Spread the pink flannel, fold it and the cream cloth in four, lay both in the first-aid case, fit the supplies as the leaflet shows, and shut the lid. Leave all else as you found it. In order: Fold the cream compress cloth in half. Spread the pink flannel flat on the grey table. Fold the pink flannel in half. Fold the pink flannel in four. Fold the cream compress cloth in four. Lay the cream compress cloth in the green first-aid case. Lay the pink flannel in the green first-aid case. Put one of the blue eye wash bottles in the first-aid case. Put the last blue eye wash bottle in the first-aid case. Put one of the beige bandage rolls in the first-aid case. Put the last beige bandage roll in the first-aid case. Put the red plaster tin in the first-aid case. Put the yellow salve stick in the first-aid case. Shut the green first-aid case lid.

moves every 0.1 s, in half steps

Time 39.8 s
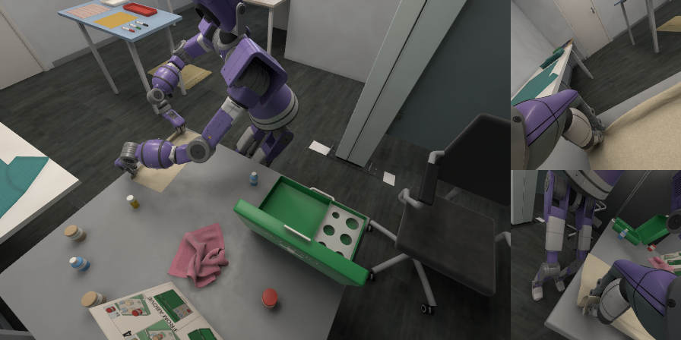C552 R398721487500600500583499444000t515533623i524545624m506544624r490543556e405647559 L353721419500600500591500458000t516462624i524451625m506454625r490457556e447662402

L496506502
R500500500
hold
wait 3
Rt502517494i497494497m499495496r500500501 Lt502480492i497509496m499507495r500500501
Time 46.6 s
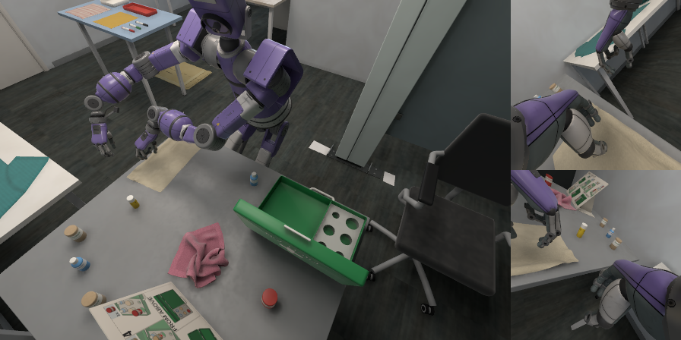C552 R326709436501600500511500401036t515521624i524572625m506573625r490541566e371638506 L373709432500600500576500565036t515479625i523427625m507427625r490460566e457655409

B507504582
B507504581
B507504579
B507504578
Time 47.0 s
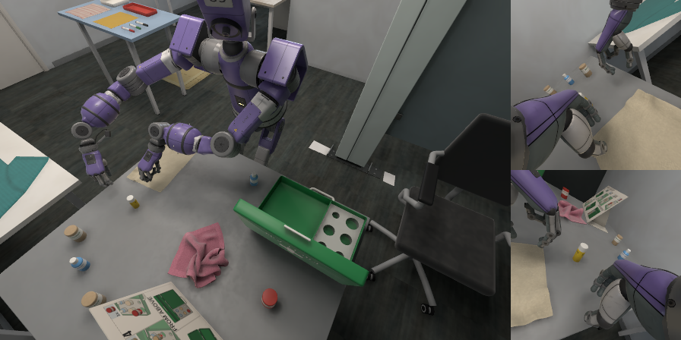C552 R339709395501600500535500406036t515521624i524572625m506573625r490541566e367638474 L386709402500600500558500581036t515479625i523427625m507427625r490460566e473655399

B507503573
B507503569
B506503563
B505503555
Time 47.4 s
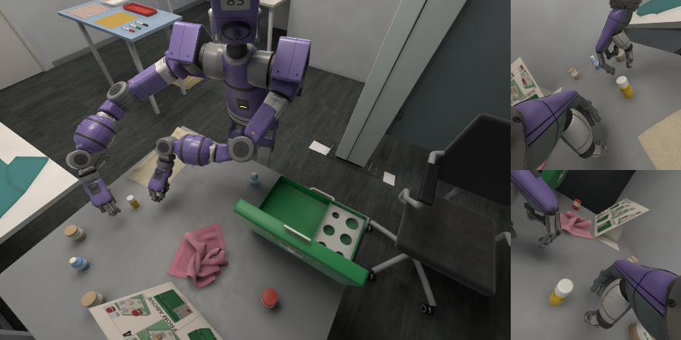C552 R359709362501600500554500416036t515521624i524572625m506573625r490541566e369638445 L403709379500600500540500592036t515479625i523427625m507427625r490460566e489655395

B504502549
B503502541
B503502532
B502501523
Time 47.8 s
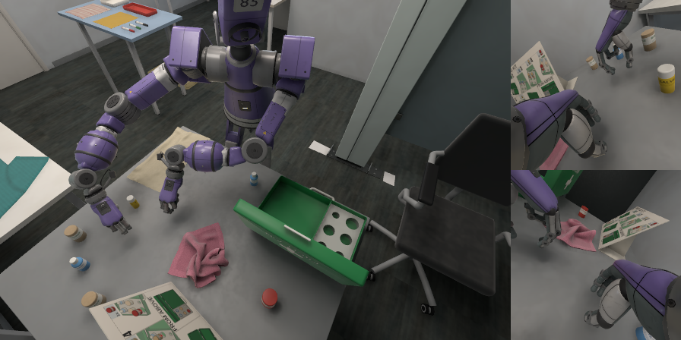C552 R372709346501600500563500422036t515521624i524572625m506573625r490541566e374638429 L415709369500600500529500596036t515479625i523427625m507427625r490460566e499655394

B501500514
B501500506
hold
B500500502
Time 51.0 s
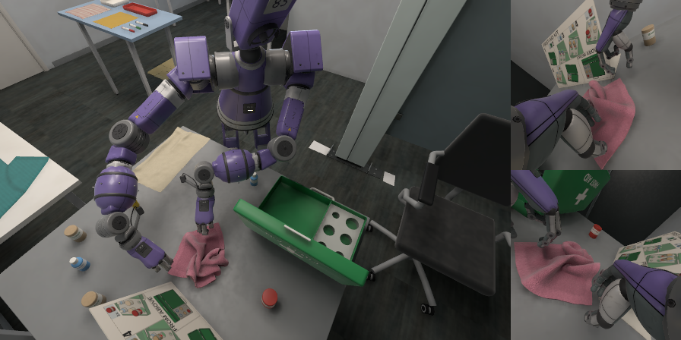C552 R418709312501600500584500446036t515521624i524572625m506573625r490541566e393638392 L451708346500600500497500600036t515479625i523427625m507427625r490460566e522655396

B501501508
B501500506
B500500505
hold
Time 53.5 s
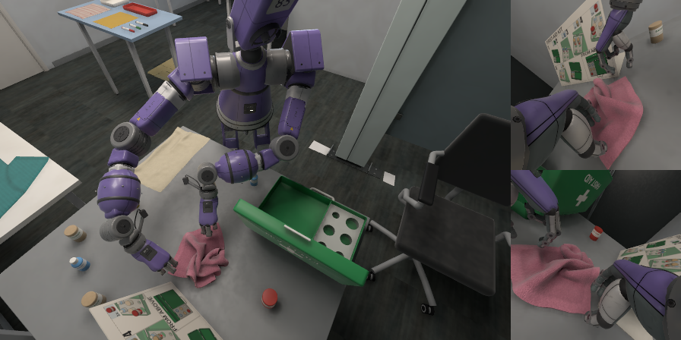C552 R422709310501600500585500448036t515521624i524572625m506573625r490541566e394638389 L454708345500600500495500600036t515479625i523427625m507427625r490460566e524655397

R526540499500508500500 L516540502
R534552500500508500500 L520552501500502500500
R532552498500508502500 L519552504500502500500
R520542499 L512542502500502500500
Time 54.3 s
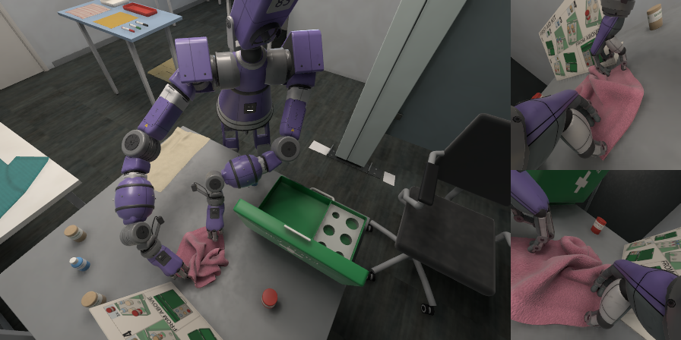C552 R429721309500600500582500442036t515521624i524572625m506572625r490541566e401645388 L458721345500600500497500600036t514478624i523427625m507428625r490460566e526660400

R500508500500500500500 Li501500501
Ri500501501
Lt501500500
hold
Rt500502500
Ri499502500
Rm500502501
hold
Rt500505500i500495500m500497501 Lt501496500i500506500m500505500
Ri501495500m500495500 Lt501495500
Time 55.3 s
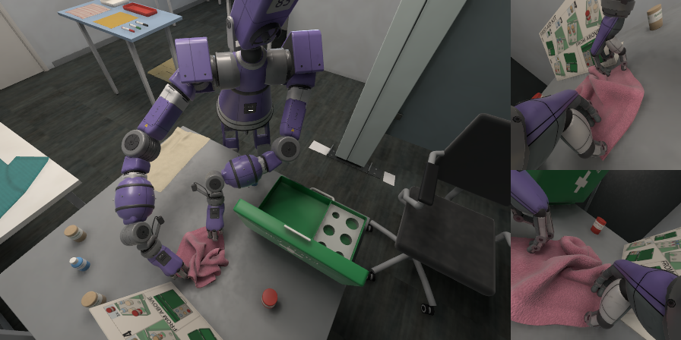C552 R429721309500600500582500442035t515521624i523572625m506572625r490541566e401645388 L458721345500600499497501600035t515478624i524428626m506428625r490460566e527660400

Rt500505500 Li500507500m500505500
Rt500505500i500495500m500495500 Lt500495500i500507500m500505500
R498508502t500505500i500495500m500495500 Lt500496500i500507500m500505500
Rt500505500i500495500 Lt500496500i500507499m500505500
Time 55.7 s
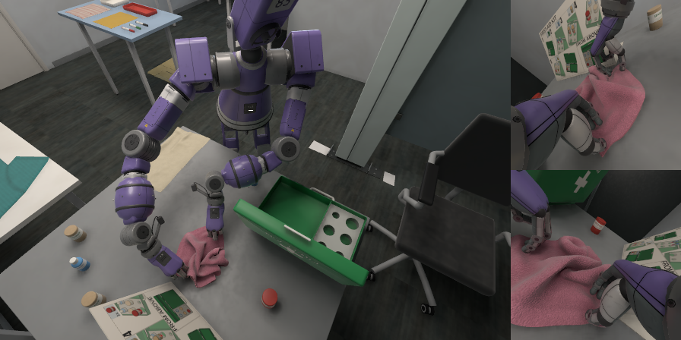C552 R429721309500600500582500442025t515525625i524565626m506565625r490541566e401645388 L458721345500600499497501600022t515473624i524436626m506435625r490460566e527660400

Rt500505500i500494500m500495500 Lt500495500i500507499m500505500
Rt500506500i500495500m500496500 Lt500495500i500507500m500505500
Rt500506500i500494500m500496500 Lt500495500m500505500
Rt501506500i500494500m500496501 Lt500494500i499505500m500505500
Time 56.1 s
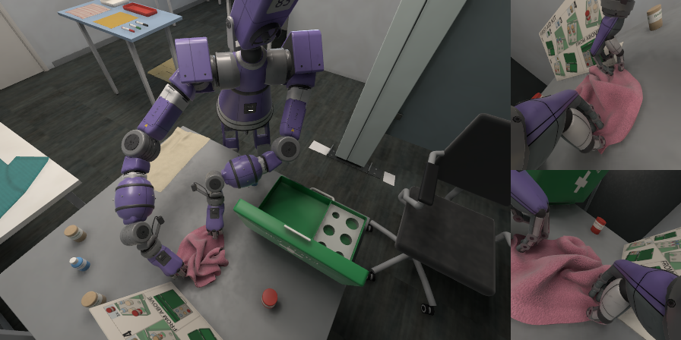C552 R429721309500600500582500442015t514530625i524559626m506560625r490541566e401645388 L458721345500600499497501600011t515469625i524444626m507441625r490460566e527660400

Rt501507500i500494500m500496501 Lt500494499i500507499m500505500
Rt501503499i500493499m500495500 Lt500494499i500507499m500505500
Ri499492499m500494500 Lt500493499i500506499m500505500
Ri500493499m500494500 Lt500498500i499505499m500506500
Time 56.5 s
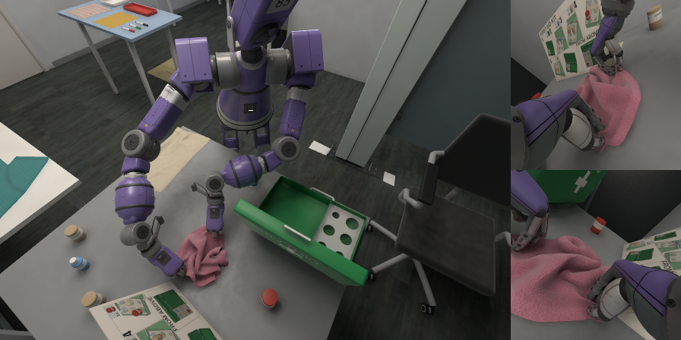C552 R429721309500600500582500442007t514533625i524554626m506555625r490541566e401645388 L458721345500600499497501600005t515467625i525449626m507445626r490460566e527660400

Ri499494499m500495500 Li499501499m499506499
Rm500494500 Lt500490498i498504499m499504498r500500499
Rt501505499m500498499 Lt501482495i498507497m499507496r500500497
Rt501513497i498494498m499496497r500500498 Lt502476492i497509496m499509495
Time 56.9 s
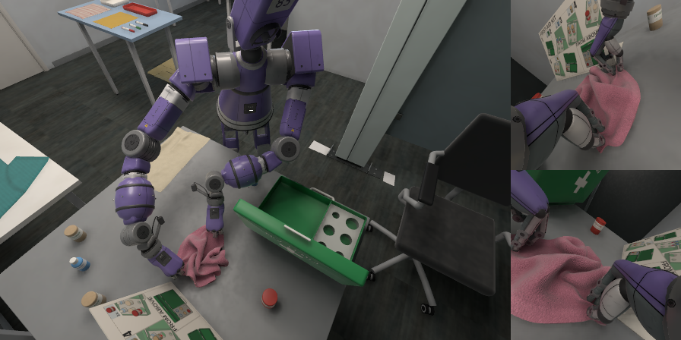C552 R430721309500600500582499442004t514530625i524550626m506549626r490541566e401645388 L458721345500600500497500600003t515467626i524451625m506447626r490460565e526660400

Rt502519495i497491497m499494496r500500497 Lr500500497
Rt503521494i497490496m499492496 Lr500500497
Rr500500497
Rr500500497 Lr500500497
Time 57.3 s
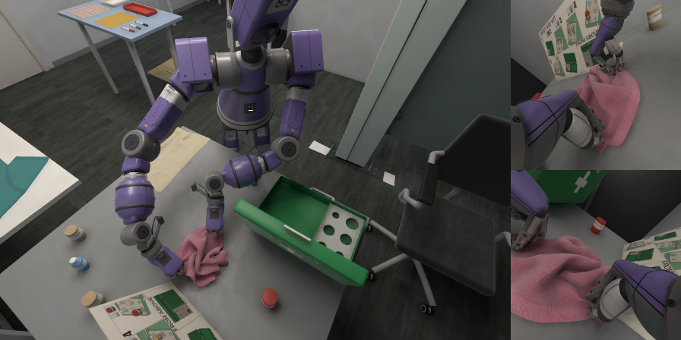C552 R429721309500600500582500442002t514532625i525550626m506550625r490541563e401645388 L458721345500600500497500600002t515465625i523450626m506447626r490460561e526660400

Lr500499497
Rr500501497
Ri496490496 Lr500499497
Rr500501497
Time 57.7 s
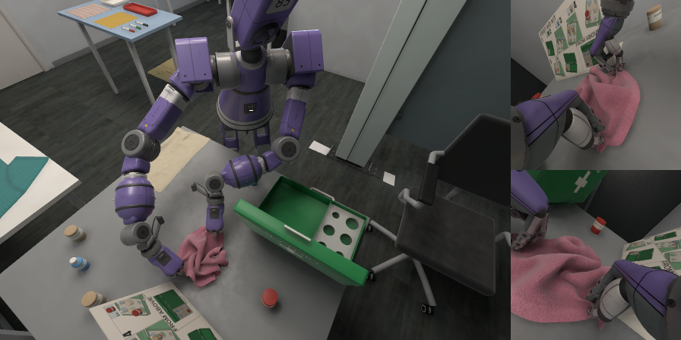C552 R429721309500600500582500442002t514532625i525549626m506550625r490541559e401645388 L458721345500600500497500600002t515465625i523450626m506447626r490459558e526660400

Rr500501497 Lr500499498
hold
Rr500501498 Lr500499499
hold
hold
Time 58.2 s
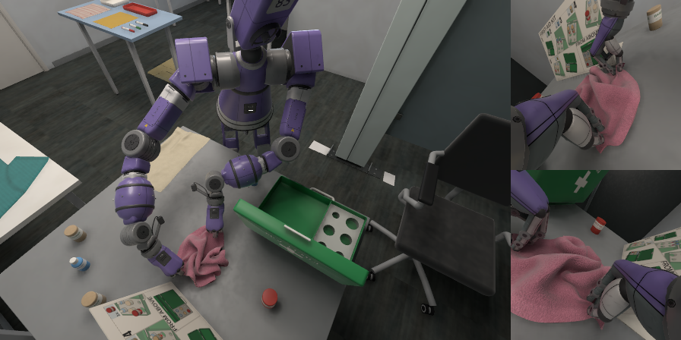C552 R429721309500600500582500442002t514532625i524549625m506550625r490543556e401645388 L458721345500600500497500600002t515465625i523450626m506447626r490457556e526660400

hold
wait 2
R498488500 L502490500
R498468500 L502468500e510488487
R498448498500502500500 L500446500500498500500
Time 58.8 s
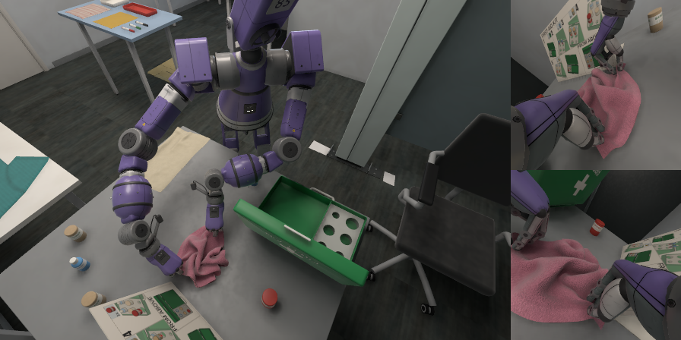C552 R429717309500600500582500442002t514532625i524549625m506550625r490543556e399643388 L458717345500600500497500600001t514465625i523450626m506448625r490457556e528659399

R498432498500506500500 L502432504500494500500
R498416496500508500500e465454508 L504416503500490500500e509468475
R497404492500510500500e465448506 L502406504500488500500e507450461
R495398493500512500500 L502398502500488500500e504436455
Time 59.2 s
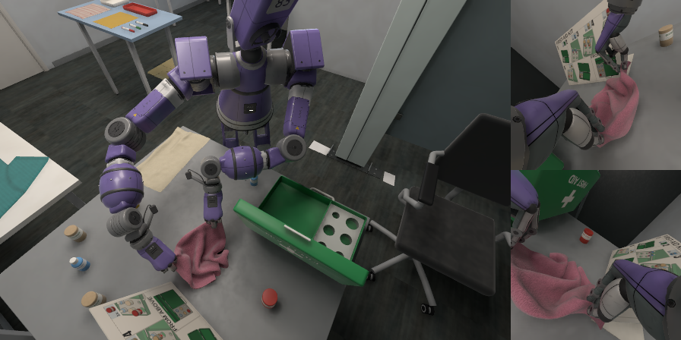C552 R429698308500600500578500437002t514532625i524549625m506550625r490543556e391634390 L459698346500600499490501599001t514465625i523450626m506448625r490457556e530652393

R497396492502512500500 L504396503502486500500e501430458
R497398492502512500500 L504398503502486500500e499418458
R497398492500512500500 L502398504502488500500e497406458
R495400493500510500500 L502398504502488498500e495398464
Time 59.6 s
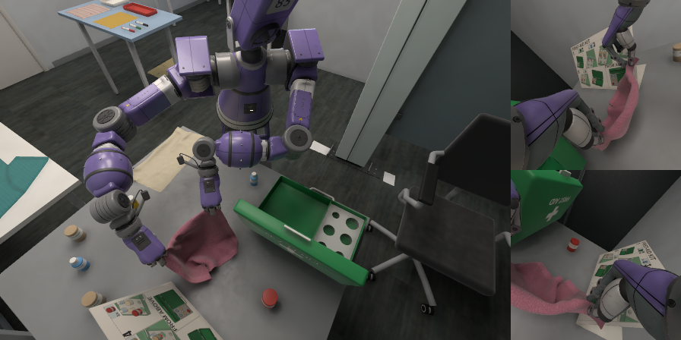C552 R428679307500600500572500431002t514532625i524549625m506550625r490543556e387625391 L460679347499600500481500598001t514465625i523450625m506448625r490457556e530635384

R495396493500510498500 L504396503500488498500e494392470
R495400493500512500500 L504398503500488500500e495390478
R497404494500512500500 L504404503502488500500e495394489
R497418494500510500500 L502416504502488500500e494408497
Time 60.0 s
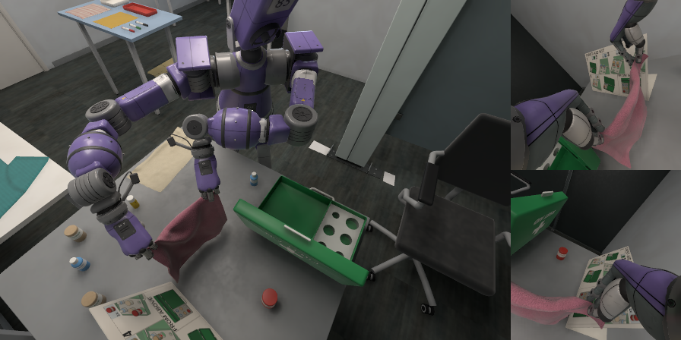C552 R427657305500600500566500425002t514532625i524549625m506550625r490543556e385618391 L461657347500600500472500596001t514465625i523450625m506448625r490457556e529612379

R498438496502506500500 L502438502500492500500e494430501
R500468498 L500468500500496500500e494466501
L500490500e498490500
R502502498500500500500
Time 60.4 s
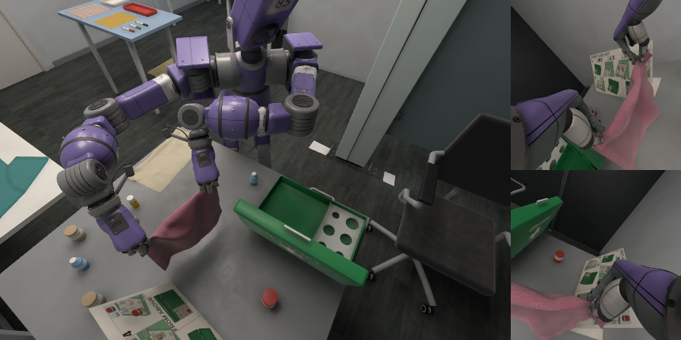C552 R427649305500600500564500423002t514532625i524549625m506550625r490543556e386615390 L461648348500600500468500595001t514465625i523450625m506448625r490457556e528603380

hold
R500500500
hold
hold
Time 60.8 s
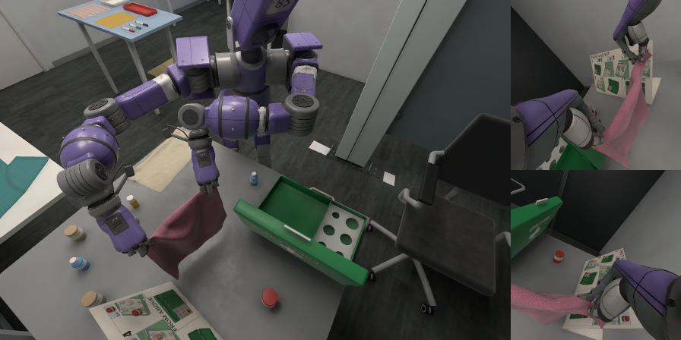C552 R427648304500600500564500423002t514532625i524549625m506550625r490543556e386615390 L461649348500600500469500595001t514465625i523450625m506448625r490457556e529603380

hold
hold
hold
hold
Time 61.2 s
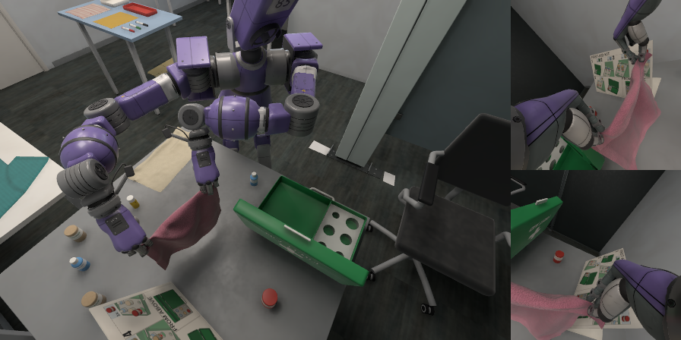C552 R427648304500600500564500423002t514532625i524549625m506550625r490543556e386615390 L461649348500600500469500595001t514465625i523450625m506448625r490457556e529603380

hold
hold
hold
hold
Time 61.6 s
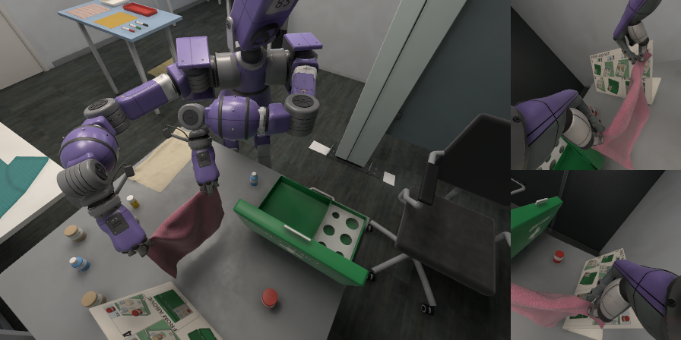C552 R427648304500600500564500423002t514532625i524549625m506550625r490543556e386615390 L461649348500600500469500595001t514465625i523450625m506448625r490457556e529603380

hold
hold
hold
hold
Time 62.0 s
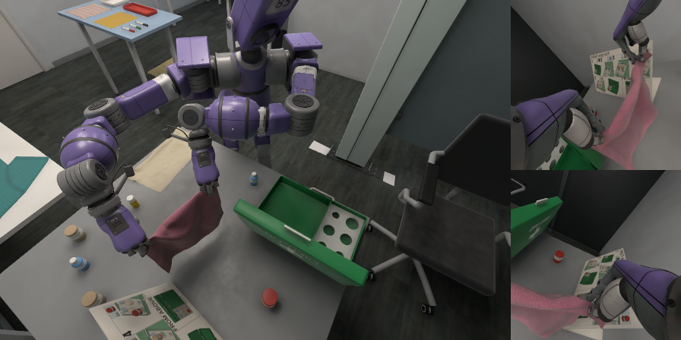C552 R427648304500600500564500423002t514532625i524549625m506550625r490543556e386615390 L461649348500600500469500595001t514465625i523450625m506448625r490457556e529603380

hold
hold
hold
hold
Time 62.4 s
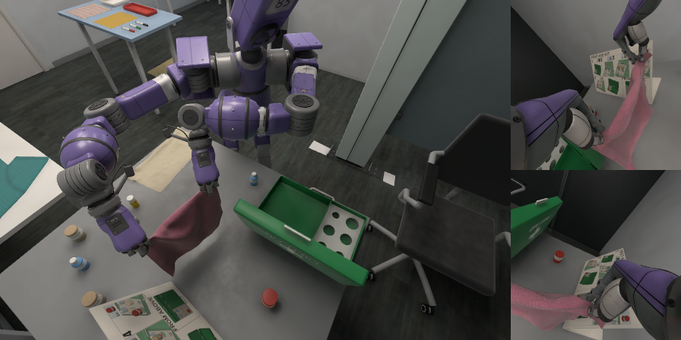C552 R427648304500600500564500423002t514532625i524549625m506550625r490543556e386615390 L461649348500600500469500595001t514465625i523450625m506448625r490457556e529603380

hold
hold
hold
hold
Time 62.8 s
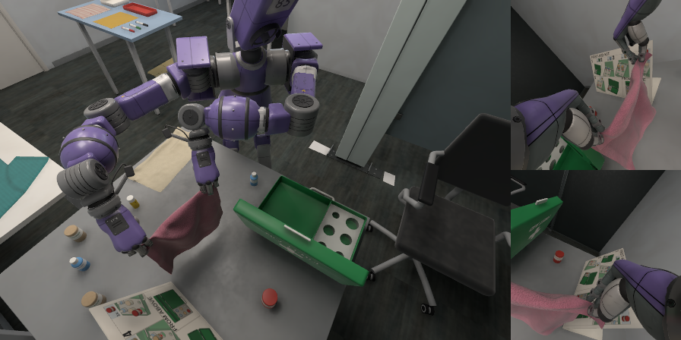C552 R427648304500600500564500423002t514532625i524549625m506550625r490543556e386615390 L461649348500600500469500595001t514465625i523450625m506448625r490457556e529603380

hold
hold
hold
hold
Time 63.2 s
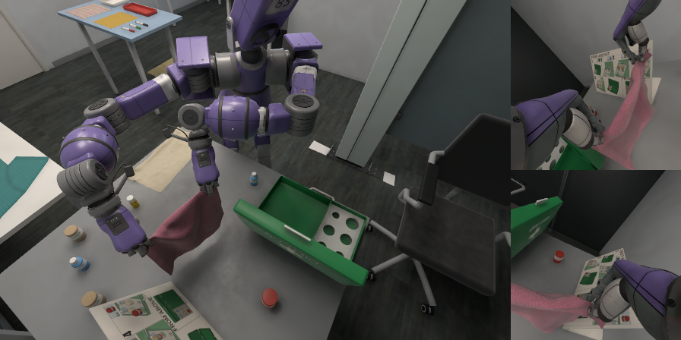C552 R427648304500600500564500423002t514532625i524549625m506550625r490543556e386615390 L461649348500600500469500595001t514465625i523450625m506448625r490457556e529603380

hold
hold
hold
hold
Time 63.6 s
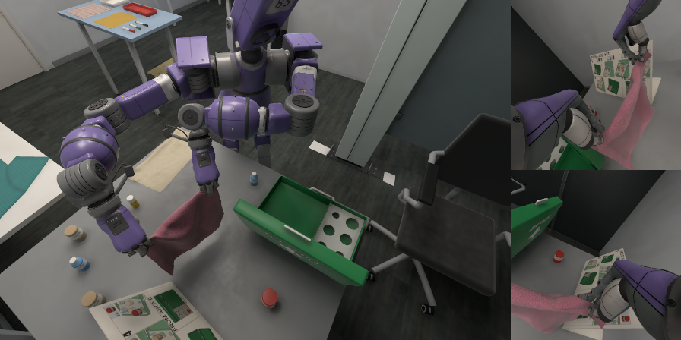C552 R427648304500600500564500423002t514532625i524549625m506550625r490543556e386615390 L461649348500600500469500595001t514465625i523450625m506448625r490457556e529603380

hold
hold
hold
hold
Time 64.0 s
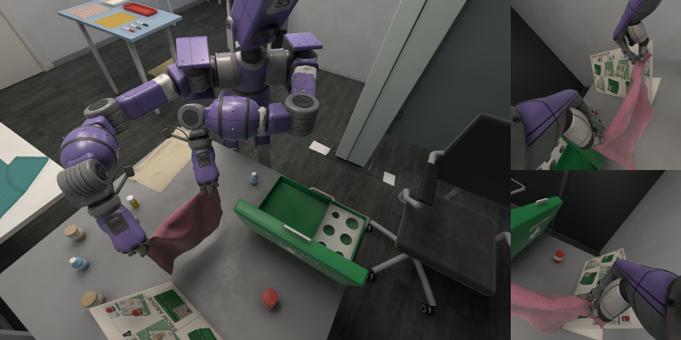C552 R427648304500600500564500423002t514532625i524549625m506550625r490543556e386615390 L461649348500600500469500595001t514465625i523450625m506448625r490457556e529603380

hold
hold
hold
hold
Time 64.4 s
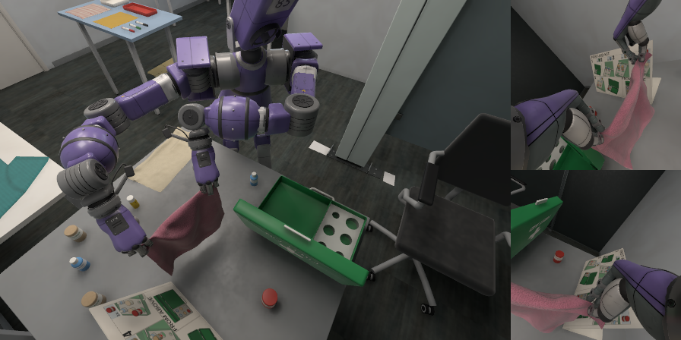C552 R427648304500600500564500423002t514532625i524549625m506550625r490543556e386615390 L461649348500600500469500595001t514465625i523450625m506448625r490457556e529603380

R502500500 L504498498
R511494495 L517494490500498500500e516482500
R523488487500502500500 L534488480500496500500e524470499
R536482479 L552480467500492500500e540472499
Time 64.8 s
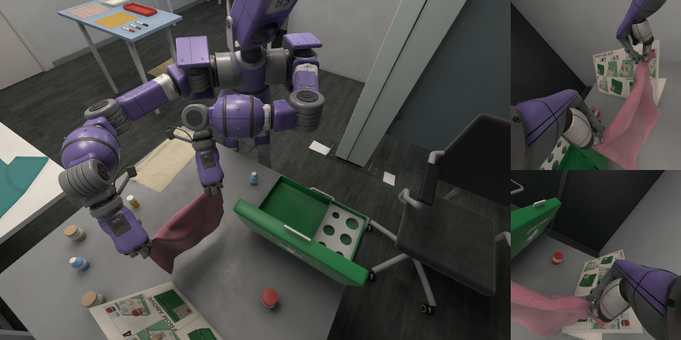C552 R430647303500600500563500423002t513532625i524549625m506550625r490543556e388615388 L466647345500600500467500594001t514465625i523450625m506448625r490457556e532599380

R545478476500502500500 L565478459502490500500e548484498
R549474476 L571474455500490500500e552486499
R551474475500502500500 L573474455500490500500e553488501
R549474476500504500500 L571474455500490500500e549488504
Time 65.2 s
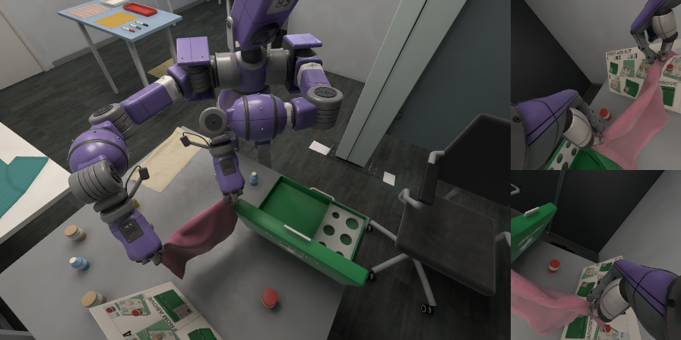C552 R441641297500600500562500422002t513532625i524549625m506550625r490543556e395613381 L481641335500600500460500591001t513465625i523450625m506448625r490457556e542596379

R549474476 L573474453500490500500e545488504
R549476476498502500500 L571476455500490500500e541490505
R546476478498502500500 L563476458500492500500e535492506
R536480483 L550480465498494498500e523488505
